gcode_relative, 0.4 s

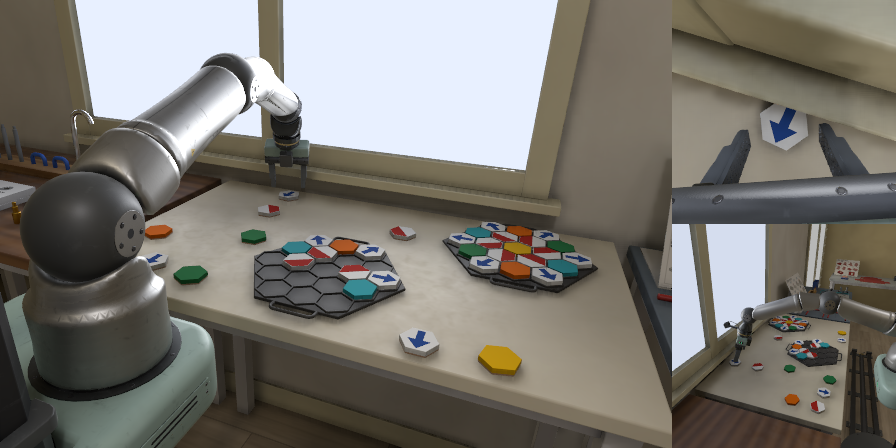R 809 148 889, 28 11 -95, 37 -93 0, 68. Base. Camera -302 -412 1295, 86 33 -39, 37 -93 3

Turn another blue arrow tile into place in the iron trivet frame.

G91 G1 X7.2 Y3.0 Z-22.4 A0.0 B0.1 C0.5 S67.9
